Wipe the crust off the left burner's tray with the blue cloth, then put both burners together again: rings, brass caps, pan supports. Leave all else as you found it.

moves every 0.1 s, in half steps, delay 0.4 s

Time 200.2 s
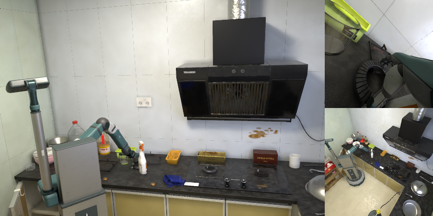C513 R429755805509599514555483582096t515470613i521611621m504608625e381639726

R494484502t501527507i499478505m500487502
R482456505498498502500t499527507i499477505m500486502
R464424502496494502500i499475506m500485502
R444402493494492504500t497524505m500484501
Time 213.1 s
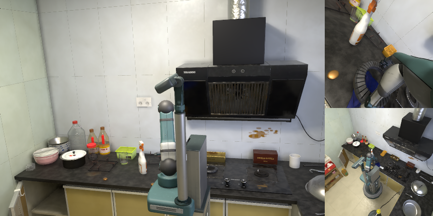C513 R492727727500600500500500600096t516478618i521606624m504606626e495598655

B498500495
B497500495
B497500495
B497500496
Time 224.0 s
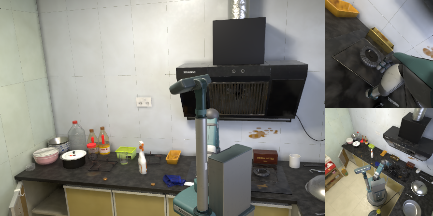C513 R578739731500600502527498596064t516504625i521583625m505583625e561613655

R362502491498470500500m500501500
R362502491498470502500i500503500
R360504489500470502500
R360504489500470500500
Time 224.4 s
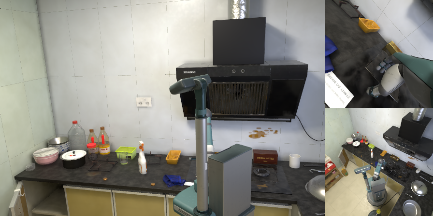C513 R550740729500600501506499600057t515510625i521581626m504582625e550612655

R362502489500470500500
R362502489500472500500
R362502489500472502500
R362502489500474502500
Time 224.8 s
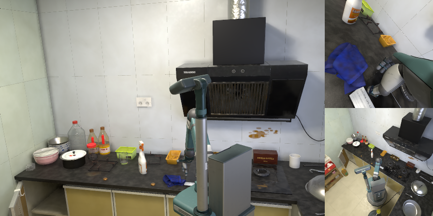C513 R522740726500600500484500599057t515511624i521583625m504583625e538612654

R366504487500474500500
R376502488500478500500
R396502491500482500500
R422500492500486500500
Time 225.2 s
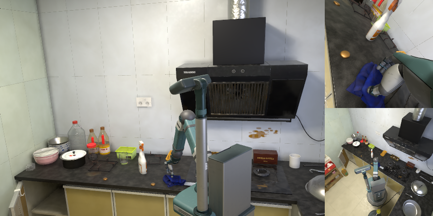C513 R494741724500600500463500593057t515511624i521583625m504583625e525614654

R456500494
R482500497
hold
hold
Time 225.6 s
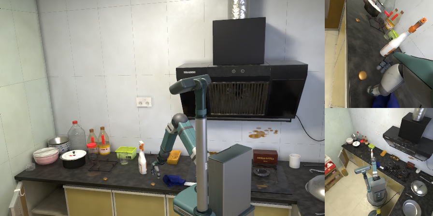C513 R469742722501600500448501586057t515511624i521583625m504583625e514619653

R500534500
R502566500
R500574502502502502500
R500560502
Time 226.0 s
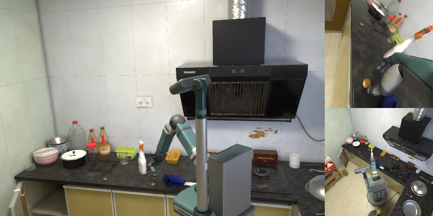C513 R464742721501600500446501584057t515511624i521583625m504583625e512620653

R502536502
hold
hold
hold
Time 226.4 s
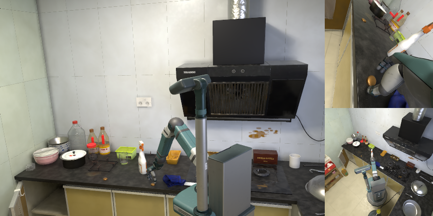C513 R464752721500600500446500584057t515511624i521583625m504583625e509627657

R500502498
hold
R500504500
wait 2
Rt500505500i500495500m500495500
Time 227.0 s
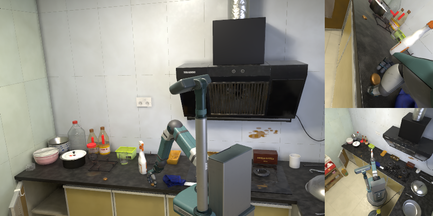C513 R464757721499600500446499584057t515511624i521583625m504583625e508630659

hold
Ri500495500m500495500
Rt500505500i500495500m500495500
Rt500505500i500495500m500495500
Ri500495500m500495500
Rt500499500i500494500m500495500
Rt500499500i500494500m500495500
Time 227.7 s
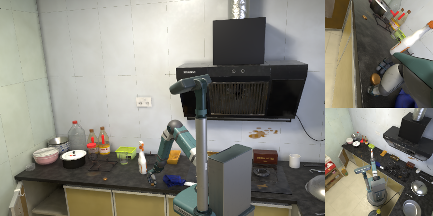C513 R464757721500600500446500584052t515512624i521579626m504578625e508630659

Ri500494500m500495500
Ri500494500m500495500
R502504498i500493500m500495500
Ri500493500m500495500
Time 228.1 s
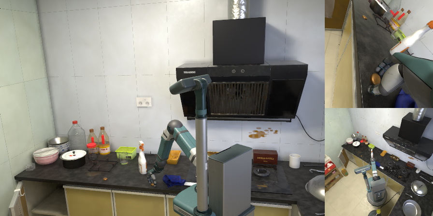C513 R464757722499600500446499584044t515512625i521573626m504570625e508630659

Ri500492499m500495500
Ri500491499m500495500
Ri500492499m500495500
Ri500494500m500495500
Ri500494500m500495500
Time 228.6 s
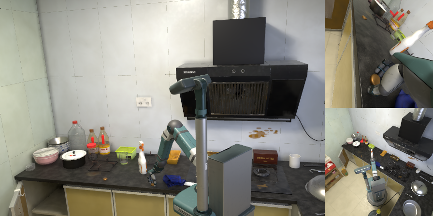C513 R463757722499600501446499584039t515512625i521568626m504565625e508630659

Ri500494500m500495500
Ri500493500m500500499
Rt500506500i500496499m500499499
Rt501513499i499495498m500498499
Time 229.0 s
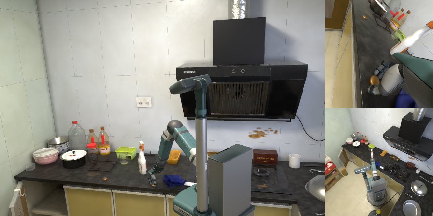C513 R464757722499600501446499584032t515513624i521559626m504559626e508630659

Rt501519498i499491496m500495499
Rt501520497i499488495m500493498
Rm500493497
hold
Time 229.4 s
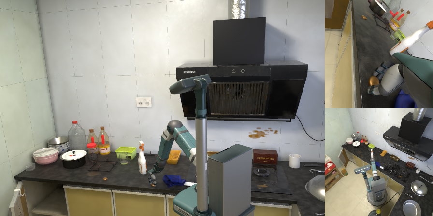C513 R464757722499600501446499584030t515511625i521556627m504557625e508630659

hold
R502474498
R504440498498500498500
R522410501498504498500
R546406504498508498500
